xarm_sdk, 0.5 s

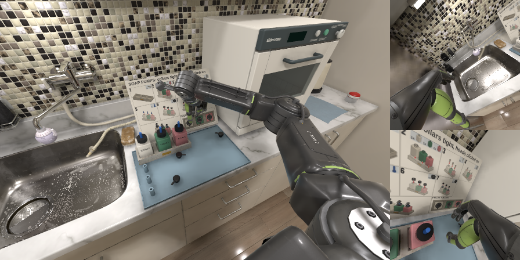R 573 -282 1007, -1 1 -100, 69 -72 -1, 35, tips 15 23 124, 23 73 125, 6 73 125, -10 40 65, -21 39 59. L 363 422 1269, 0 0 -100, -100 0 0, 96, tips 15 12 123, 21 -106 124, 4 -106 125, -13 -107 122, -28 -104 102. Base. Head -28 41. Camera 97 -38 1404, 66 -36 -66, -47 -88 0
right.set_servo_cartesian([572.8, -282.2, 1007.0, -179.3, -0.2, 43.6])
right.set_gripper_position(313)
right.move_thumb(15.5, 22.8, 123.7)
right.move_index(23.5, 73.0, 125.0)
right.move_middle(6.0, 73.3, 124.6)
right.move_ring(-9.6, 40.0, 65.4)
right.move_little(-21.0, 39.3, 59.0)
left.set_servo_cartesian([363.0, 421.8, 1268.5, 179.9, -0.1, -90.0])
left.set_gripper_position(850)
left.move_thumb(15.0, 12.0, 123.1)
left.move_index(21.1, -105.6, 124.2)
left.move_middle(4.0, -106.2, 125.3)
left.move_ring(-12.6, -106.9, 121.5)
left.move_little(-28.1, -104.4, 102.2)
base.move(0.0, 0.0, 0.0)
head.move(-28.0, 41.1)

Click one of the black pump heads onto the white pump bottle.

right.set_servo_cartesian([548.4, -384.4, 945.2, -179.4, 0.3, 41.9])
right.set_gripper_position(362)
right.move_thumb(14.5, 18.6, 124.0)
right.move_index(23.7, 75.2, 125.1)
right.move_middle(6.0, 74.6, 125.8)
right.move_ring(-9.7, 40.0, 66.4)
right.move_little(-20.7, 39.4, 59.2)
left.set_servo_cartesian([363.1, 421.4, 1268.6, 180.0, 0.0, -90.0])
